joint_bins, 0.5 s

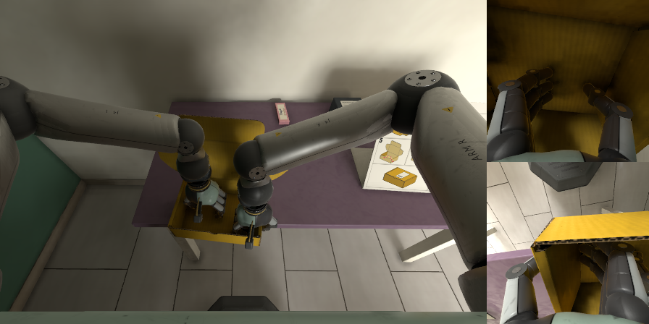R joints 89 12 -112 115 -72 -11 108, 375 -33 26, 3 -4 -100, 11 99 -3, 36, tips 0 -28 144, 23 28 146, 0 26 146, -23 26 146. L joints 91 27 -115 111 -66 -8 78, 438 114 20, 0 -1 -100, 7 100 -1, 47, tips 0 33 145, 23 -32 146, 0 -32 146, -23 -33 146. Torso joints 718. Base. Head 0 52. Camera 127 0 658, 61 0 -79, 0 -100 0

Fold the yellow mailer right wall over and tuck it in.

128 133 127 132 129 127 126 24 128 134 127 128 123 127 128 121 127 128 123 127 128 128 128 128 128 128 128 102 128 128 129 128 128 128 128 127 128 128 128 128 128 128 128 128 128 128
